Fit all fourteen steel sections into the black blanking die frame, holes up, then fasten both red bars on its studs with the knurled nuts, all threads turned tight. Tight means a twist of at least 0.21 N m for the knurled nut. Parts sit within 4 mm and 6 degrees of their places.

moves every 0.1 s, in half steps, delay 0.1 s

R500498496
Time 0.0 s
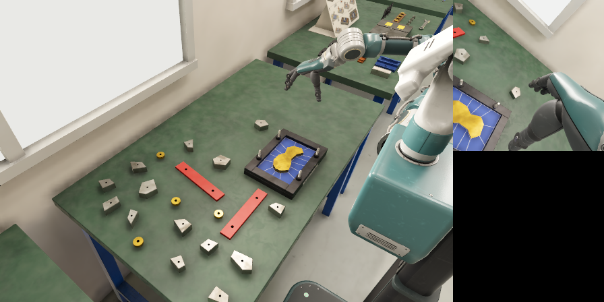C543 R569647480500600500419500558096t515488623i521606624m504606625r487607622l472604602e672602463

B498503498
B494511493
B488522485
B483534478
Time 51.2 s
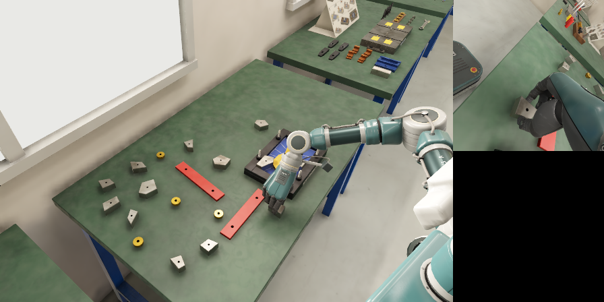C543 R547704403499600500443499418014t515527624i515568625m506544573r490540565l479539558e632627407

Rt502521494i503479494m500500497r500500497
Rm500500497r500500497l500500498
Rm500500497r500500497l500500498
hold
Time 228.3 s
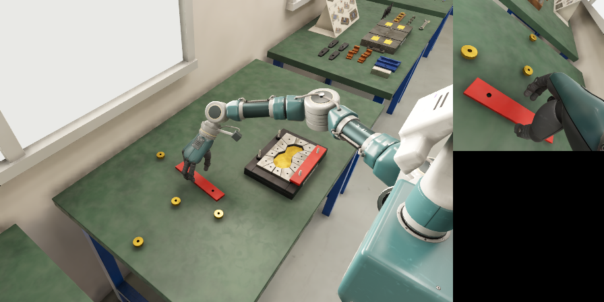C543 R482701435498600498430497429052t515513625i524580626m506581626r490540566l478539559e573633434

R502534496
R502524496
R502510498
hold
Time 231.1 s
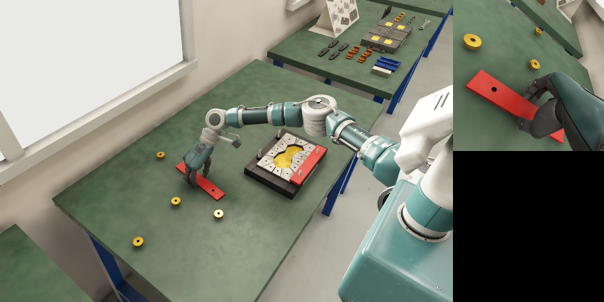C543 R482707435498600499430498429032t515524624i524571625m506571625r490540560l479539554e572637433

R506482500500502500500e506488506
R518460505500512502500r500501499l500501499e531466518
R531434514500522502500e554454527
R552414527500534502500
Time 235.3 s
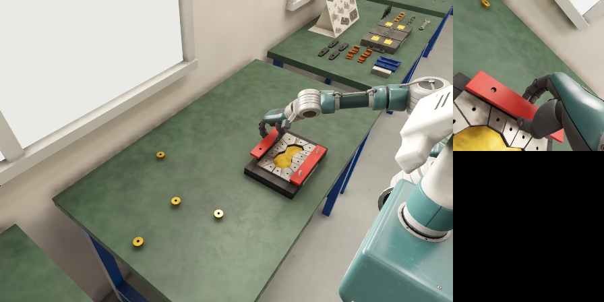C543 R546688469500600504421497562032t515524624i524571625m507571625r490542556l478541551e644621434

R496498500498494502500
R498498500
R500500496498502502500t504532489i498484496r500501499
R502500496
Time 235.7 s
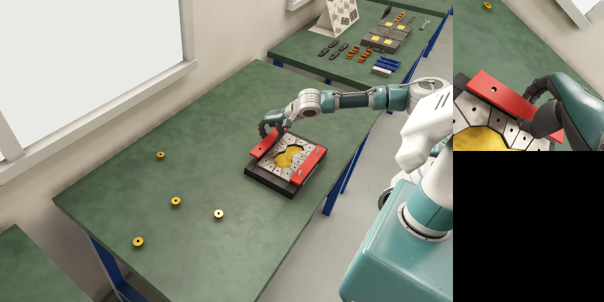C543 R546689470499600503420497560032t515524624i524571625m507571625r490542556l478541551e644621434

hold
hold
hold
R500500496
R500506496
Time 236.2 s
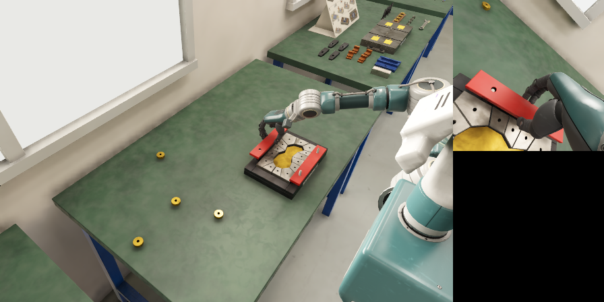C543 R546690470498600502421497561032t515524625i524571625m507571625r490543556l478542551e644621434

R502512496
R502512496502498500500
R500512496
R500510496
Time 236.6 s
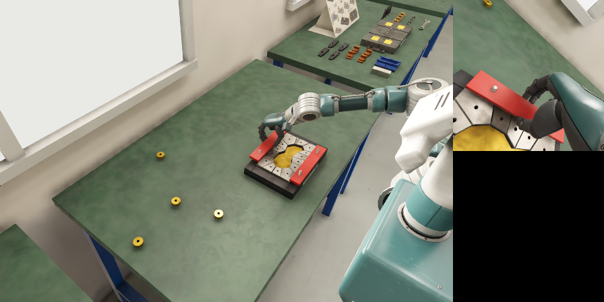C543 R546693470498600502420497560032t516524625i524571625m507571625r490543556l478542551e644622434

R500508496500500502500
R500506496t502524492i499488497m499489496
Rt501508498i500496499m500496499
R500498496t500499500i500501500m500501500
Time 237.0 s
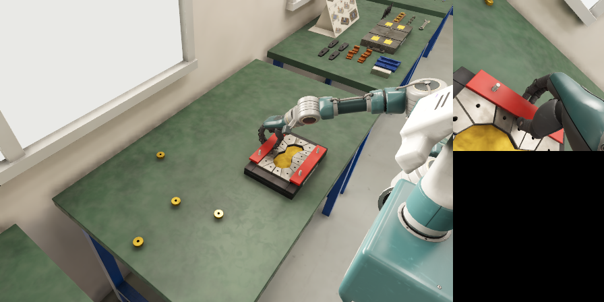C543 R546696470497600502420497560032t516524624i524572625m506572625r490543556l478542551e643622434

Rt500499500i500501500m500501500
Rt500499500i500502500m500502500
Rt500499500i500502500m500502500
R502500498t500494500i500505500m500505500r500499501l500499501
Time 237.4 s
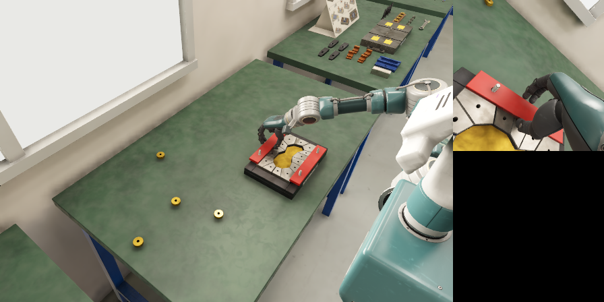C543 R546695470497600502420496560037t515521625i524574626m507574625r490543556l478542551e643622434

Rt500493500r500499502l501497503
Rt500496500i499502500m500502500r500498506l500499504
Rr500499504l501499503
Rl501500505
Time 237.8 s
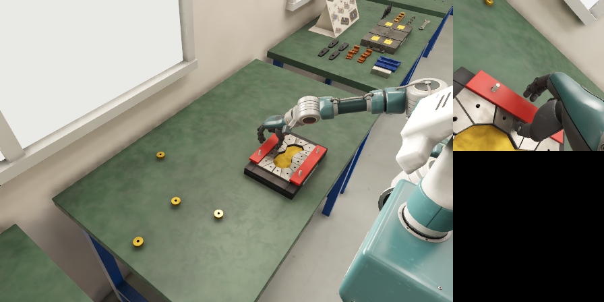C543 R546696470497600502420497560047t515516625i524578626m507578625r490541560l478540554e643622434

Rr500500502
Rl500500503
Rr500500502l500500502
Rr500500502
R500496496r500500502
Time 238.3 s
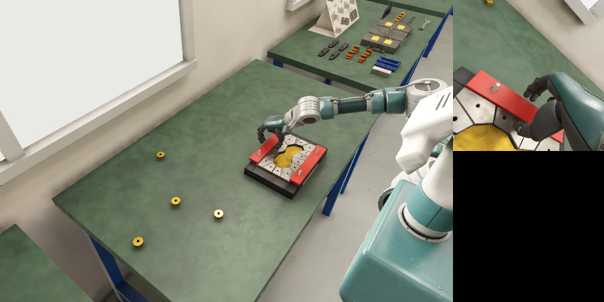C543 R546696470497600502420497560047t515516625i523578626m507578625r490541563l478539559e643622434

R500488496r500500502
R498476496t500501500i500499500
R493460490m500499500
R483450483500498500500
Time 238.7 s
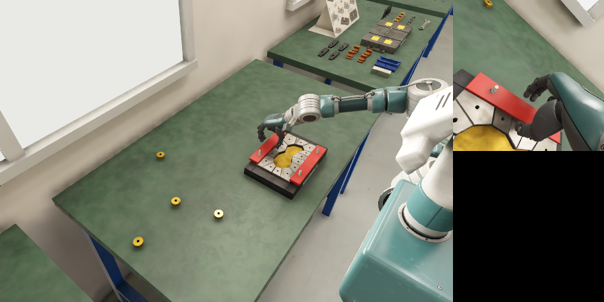C543 R546693470497600502420497560046t515516625i523577626m507578625r490541565l479539559e643622434

R466456466500494500500
R449472451500492498500e465480514
R432486436500490498500e445478521
R423494431500488500500e435482522
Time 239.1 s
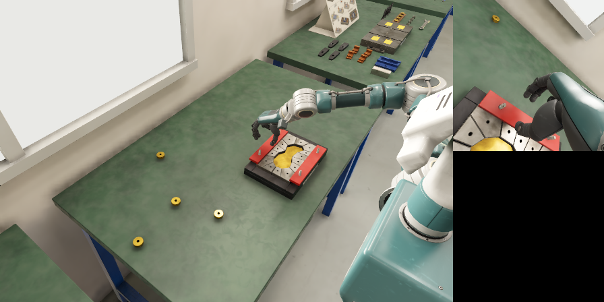C543 R538685462498600502418497557045t515516625i523577626m507577625r490541565l479539559e640620435

R421500425500488500500e429482521
R423498427500488500500
R423498425500490500500
R423498425500490500500
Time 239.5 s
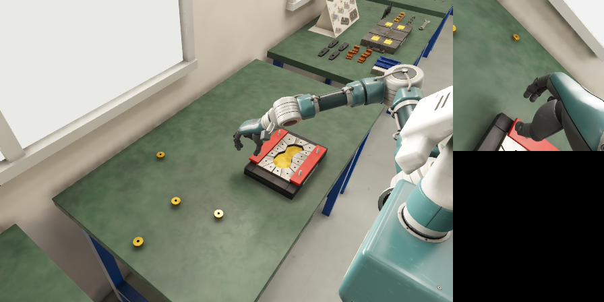C543 R521685448498600501413498550045t515517625i523577626m507577625r490541565l479539559e626615440

R423500425500488500500
R421498427500488500500e412490504
R423500427500488500500e414488499
R421498427500488500500e409490494
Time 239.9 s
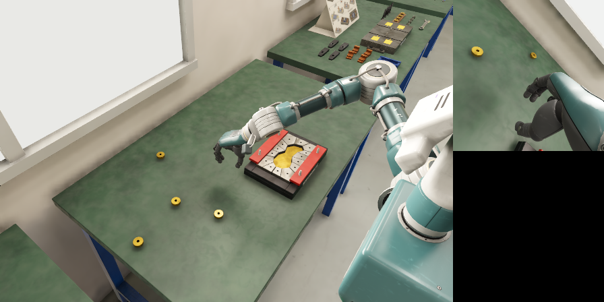C543 R505685433499600501410498543045t515517625i523577626m507577625r490541565l479539559e608614441

R423498427500488500500e411496490
R423498425500488500500e409500484
R423500425500490500500e413498479
R421498427500490502500e410504474
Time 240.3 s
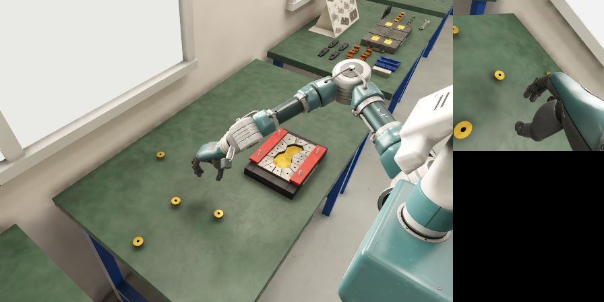C543 R489685418499600501406499535045t515517625i523577626m507577625r490541565l479539559e589612439

R423498427500488500500e414504469
R423500427498488500500e418502465
R423498427500488500500
R423498427500490500500
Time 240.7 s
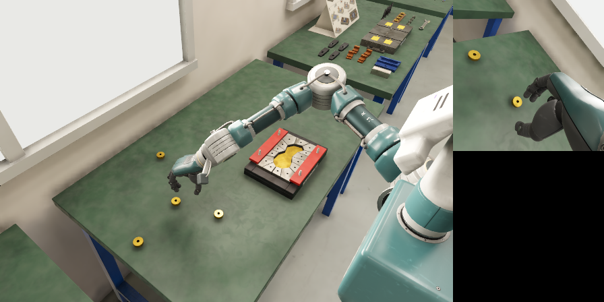C543 R473685403500600500404500527045t515517625i523577626m507577625r490541565l479539559e570612433

R423500425500490502500
R423506425500488502500e424516447
R423518427500488500500e426520441
R425532429500488500500e426530435
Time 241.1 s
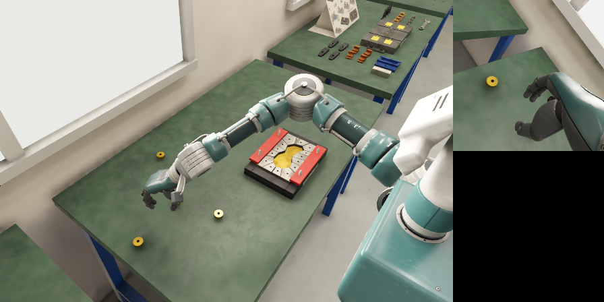C543 R457686388500600500402500519045t515517625i523577626m507577625r490541565l479539559e554615423

R430546432500490500500
R438548440500492502500
R457540455500494502500
R474524474500496502500
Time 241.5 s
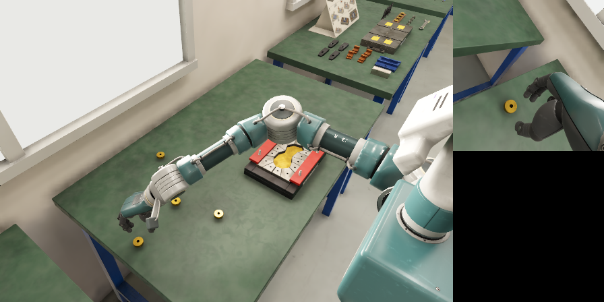C543 R443695375500600500401500513045t515517625i523577626m507577625r490541565l479539559e540622409

R489510489500498502500
hold
hold
R502500500
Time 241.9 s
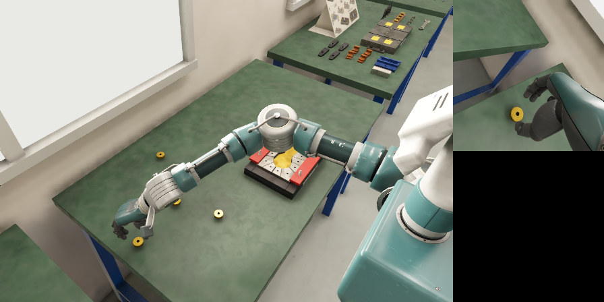C543 R440697373500600500401500511045t515517625i523577626m507577625r490541565l479539559e537626405

hold
hold
R502500500
hold
R502500500
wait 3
R502508496
R504518496
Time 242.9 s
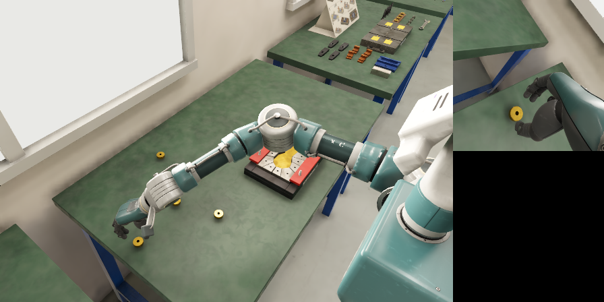C543 R440698373500600500401500511045t515517625i523577626m507577625r490541565l479539559e537626405

R504530496
R502536498
R502534496e502534496
R502524498e502532498
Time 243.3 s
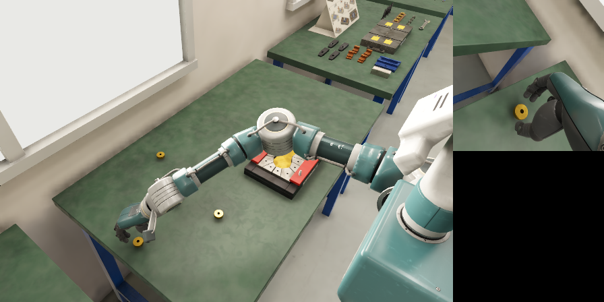C543 R441703373500600500401500511045t515517625i523577626m507577625r490541565l479539559e537629404

R502512498
hold
hold
Rt500503500i500497500m500497500
Rt500505500i500495500m500495500
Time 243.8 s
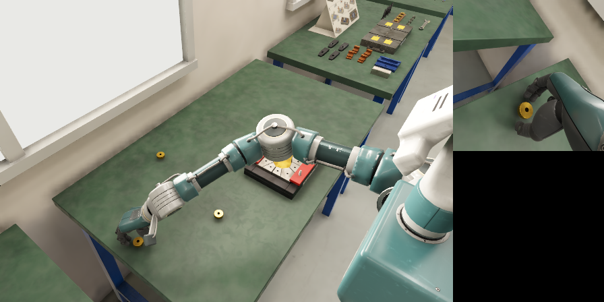C543 R441707373500600500401500511045t515517625i523577626m507577625r490541565l479539559e537633404

Rt500505500i500494500m500495500
Rt500505500i500494500m500495500
Rt500505500i500494500m500495500
Rt499505500i500494500m500495500
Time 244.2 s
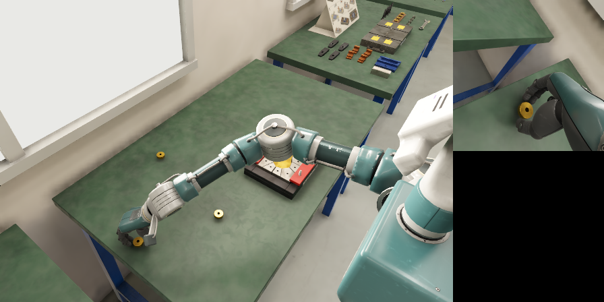C543 R441707373500600500401500511034t516522625i523570626m507571625r490541565l479539559e537633404

Rt499505500i500494500m500495500
Rt500506500i500494500m500495500
Rt500505499i500497499m500498499
Rt501515495i499493497m499494497r500500498l500500498
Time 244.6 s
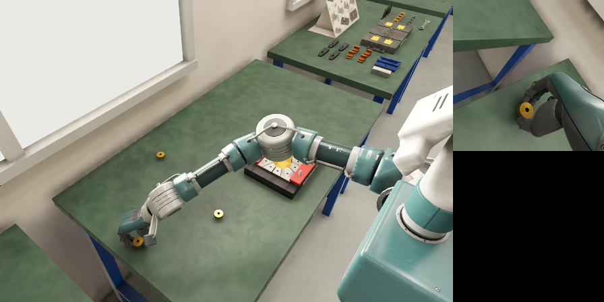C543 R440706373500600500401500511024t515526625i524564626m507566626r490541565l479539559e537633404

Rt503525491i498489496m499490495r500500497l501500497
Rt503526491i498488496m499488495r500500497
Ri498487496r500500497l501501497
Rm500488495r500500497
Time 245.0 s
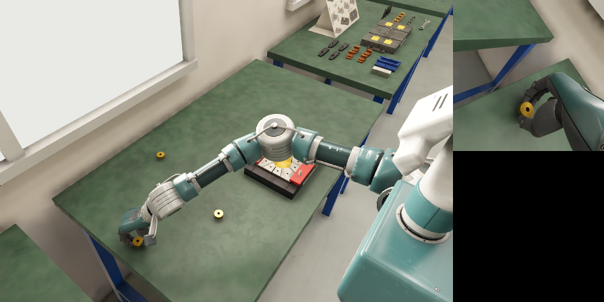C543 R441707373500600500401500511021t515528624i523564625m506566625r490541563l479539557e537633404

Rl500500498
Rr500501497l500500498
hold
Rr500501497l500501498
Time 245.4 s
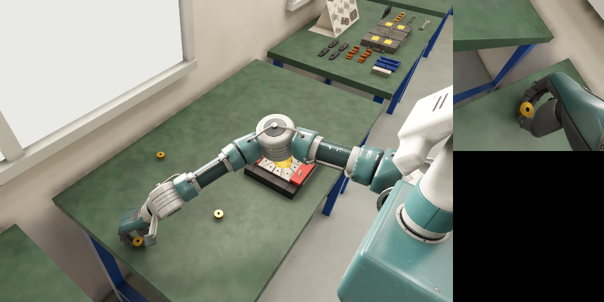C543 R441707373500600500401500511021t515528624i523564625m506566625r490541559l479540554e537633404

R504490500
R506480502
R518460507500498500500r500501499l500501499
R533444514500496500500
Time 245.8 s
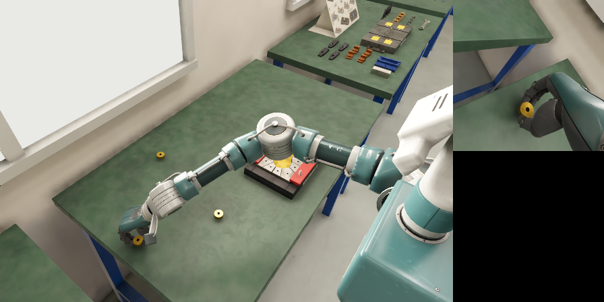C543 R441705373500600500401500511021t515528624i523564625m506566625r490542557l478541552e538632405

R554430523500494500500
R570428530500492500500
R580434535500492500500e566448566
R584446537500492498500
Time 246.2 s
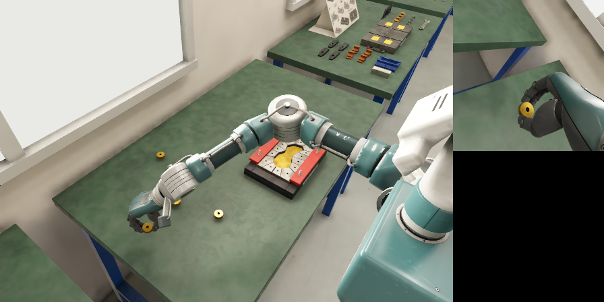C543 R451692378499600500400499507021t515528624i523564625m506565625r490542556l478542551e546624416

R586466537500490498500
R586482537500490498500
R586494537500490498500
R584498537500492498500e581490543
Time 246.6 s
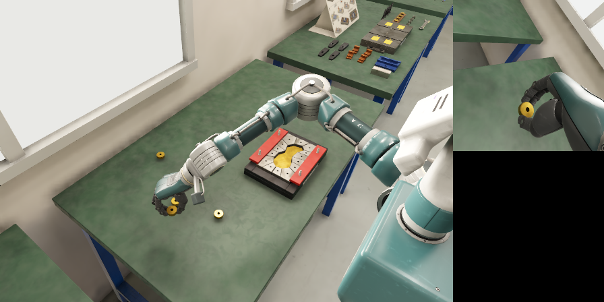C543 R468684386499600500400499501021t515528624i523564625m506565625r490542556l478542551e562617429

R586500537500492498500e585490539
R586500537500490498500e588494534
R586502537500490498500e592500530
R584500535500490500500e590498522
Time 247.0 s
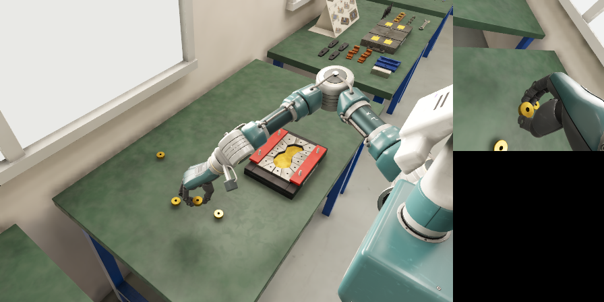C543 R486684394499600500400499494021t515528624i523564625m506565625r490542556l478542551e580616437

R584500535500492500500
R586498535500492498500
R586500537500490498500
R584498537500490498500
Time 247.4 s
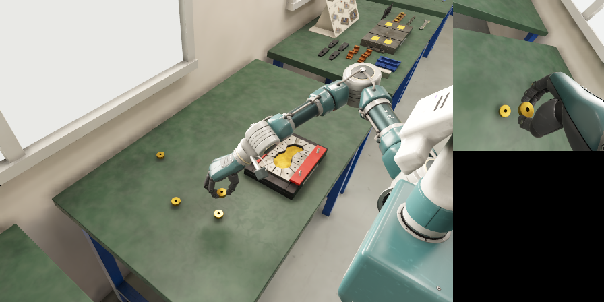C543 R504684402499600500401499488021t515528624i523564625m506565625r490542556l478542551e600616441

R584498537500492500500
R586498535502492500500
R586500535500490498500
R584500537500490498500
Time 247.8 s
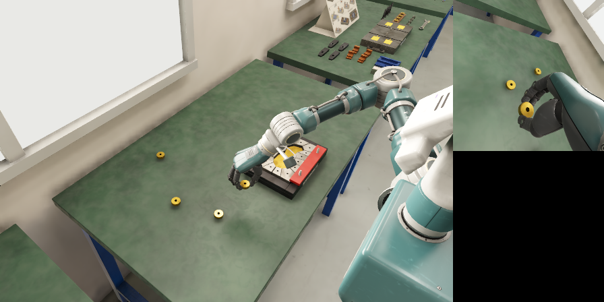C543 R522684410499600500402499482021t515528624i523564625m506565625r490542556l478542551e622618441

R584500537500492498500
R584500537500492500500
R584498537500490500500
R586498537500490500500
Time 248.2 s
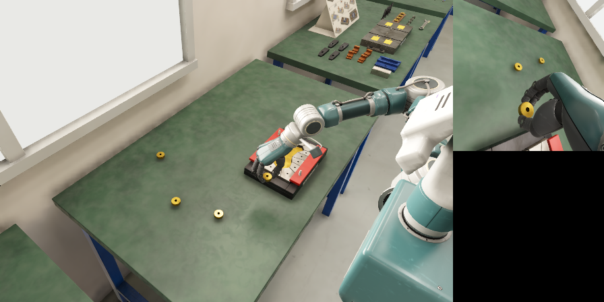C543 R539684418499600500403499476021t515528624i523564625m506565625r490542556l478542551e643622434

R586498535500490498500
R582500535500490498500
R574502531500492498500
R564502526500494500500e546516459
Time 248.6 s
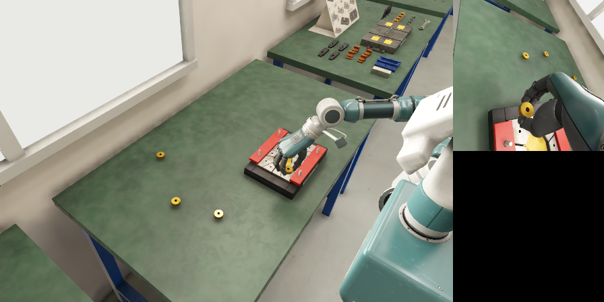C543 R557684426499600500405499469021t515528624i523564625m506565625r490542556l478542551e659625424

R545502517502496500500e528516470
R527502510502496498500e517514483
R510502503500498498500e508506494
R502500500e504500498
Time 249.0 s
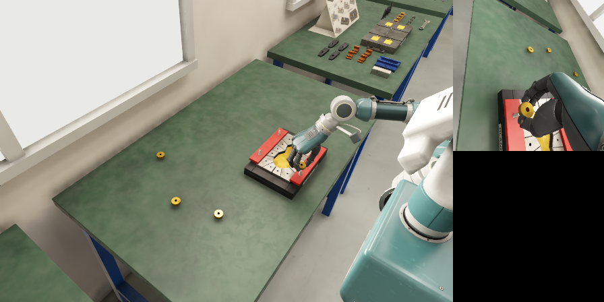C543 R567685431499600500406499466021t515528624i523564625m506565625r490542556l478542551e666628418

R500498498
hold
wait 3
R498498496
hold
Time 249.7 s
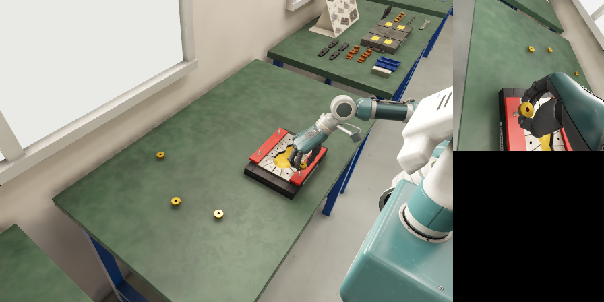C543 R568685431499600500406499465021t515528624i523564625m506565625r490542556l478542551e666628418

hold
hold
R502506496
R504512496
R504514496
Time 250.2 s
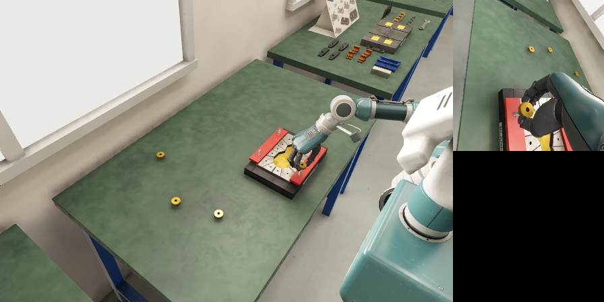C543 R567685431499600500406499465021t515528624i523564625m506565625r490542556l478542551e666628418

R502510498
R500508498
R500506498
R500506498502500500500
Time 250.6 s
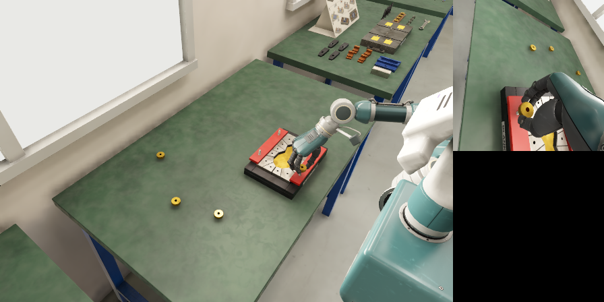C543 R568688431499600500406499466021t515528624i523564625m506565625r490542556l478542551e666628418

R500506498
R500504496
hold
hold
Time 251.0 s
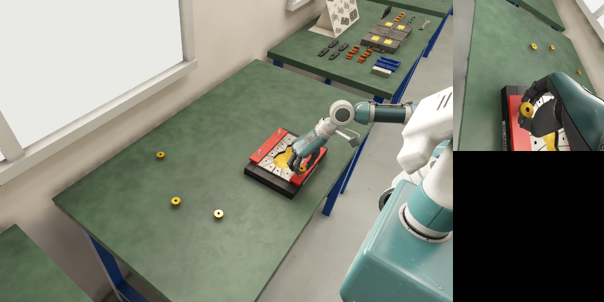C543 R568689431499600501406500466021t515528624i523564625m506565625r490542556l478542551e666628418

hold
R498502498
R494508500500502500500i498486495r499501499
R494512500500516500500
R498510500500532500500
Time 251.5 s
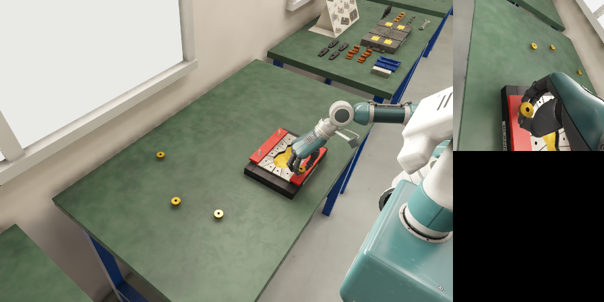C543 R567690431499600500406500466021t515528624i523563625m506565625r490543556l478542551e666628419

R498506498500548502500
R498500498502558502500
R498498500502556500500t501526491i498487496m500490497
R498498500500544500500t501520494i499490497m500492497e513508485
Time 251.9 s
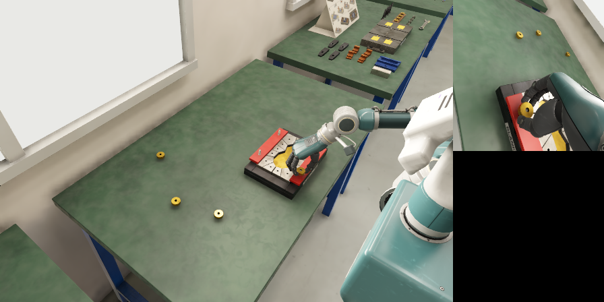C543 R567692431499600500400499496021t515527624i523563625m506565624r489543556l478542551e669628415

R498498500500526502500t501507499i499497499m500497499
Rt501499500i500501500m500500499
Rt501499500i499502500m500501500
Rt500499500i500502500m500502500
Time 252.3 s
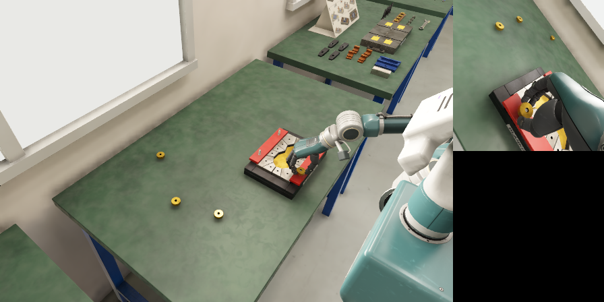C543 R567691431499600500401499517024t515526625i524564625m506565625r489543556l478542551e671629414

Rt500499500i500502500m500503500
Rt500496499i500506500m500506500r500499501l500499501
Rt500495499i500507500r500499502l500500503
Rt500497499r500498506l500499503
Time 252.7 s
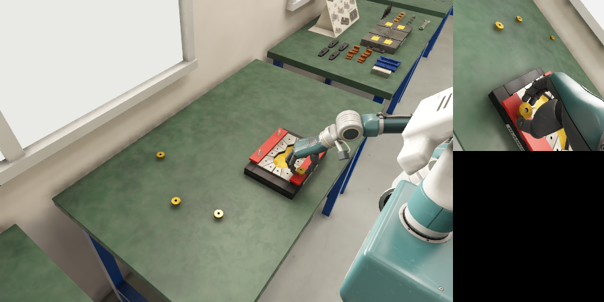C543 R567691432499600501401499517030t516523625i524567625m506569625r490543556l478541551e671629414

Rt500499500r500499504l501498506
Rt500501500m500501500r500499507
Rl500500503
Rr500499503l501500502
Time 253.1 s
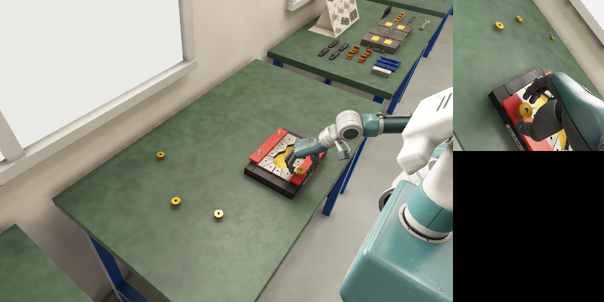C543 R567691432499600501401499517037t515520624i524573625m507572625r490541562l478539557e671629414

Rr500500501
Rr500500501
R502500498
R514502501
R524502506
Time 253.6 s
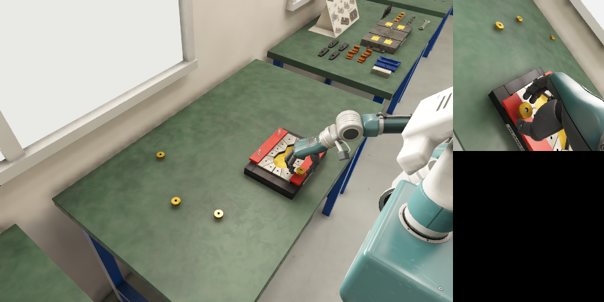C543 R567691432499600501401499517037t516521624i524573625m507573625r490540566l479539559e671629413

R525500512
R519500519
R519500519i499494499
R525500512500500498500i499491499
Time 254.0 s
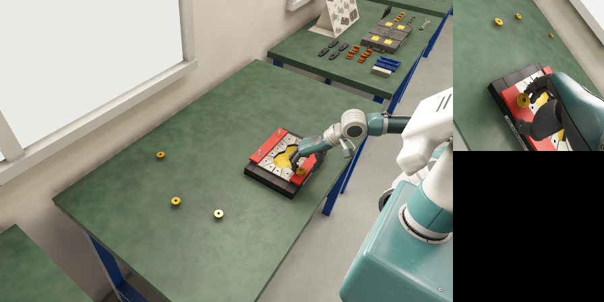C543 R571692435498600501401498516040t516521624i525579626m507573625r490540566l479539559e673630410

R530500500i499490499
R529500488i499488499
R525500476i500487499
R516500465i501487498
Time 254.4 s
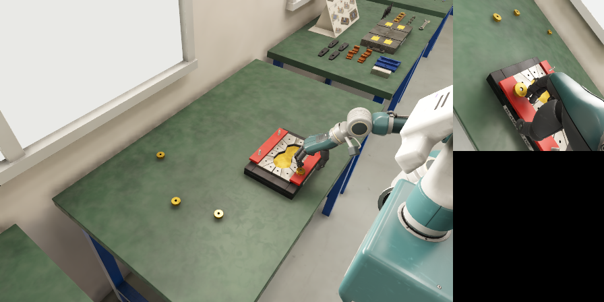C543 R577692436499600501402499518039t516521624i522576626m507573625r490540566l479539559e677630406

R505500460i501493499e511510481
R496502464i502500500e505510490
R492502468i501503501e506502494
R490504463i501506501m501502501
